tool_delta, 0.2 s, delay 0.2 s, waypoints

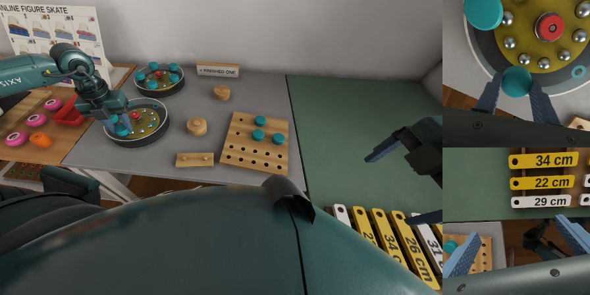R 309 282 118, -1 100 1, 7 1 -100, 106. L -319 391 358, 0 100 0, 98 0 18, 39. Base. Head 17 54. Camera 466, 0 81 58, 100 0 0

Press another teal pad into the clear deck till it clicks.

R500500500501500499500 L497501511500499500462 B500500500 E500500
